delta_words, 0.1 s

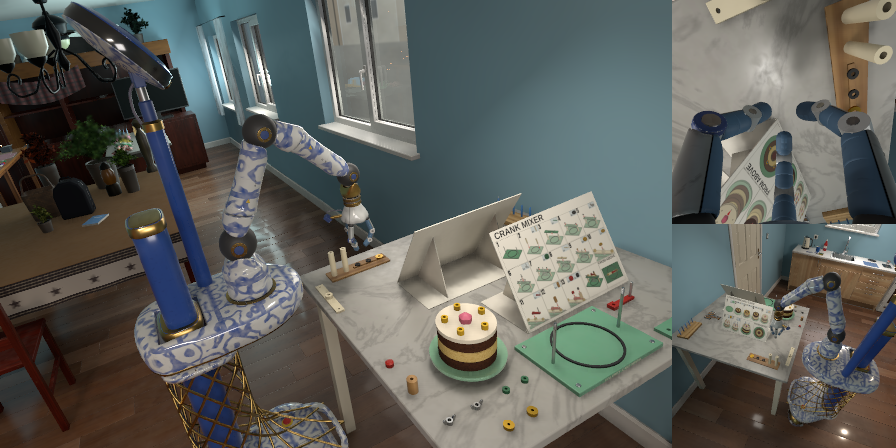R -31 696 1346, 0 100 1, 41 -1 91, 30, tips 0 -23 146, 20 11 146, -20 12 146. Base. Camera 876, -7 41 91, 99 16 0

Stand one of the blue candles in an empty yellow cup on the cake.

R right 0t500501500i500499500m500500500 B498508491
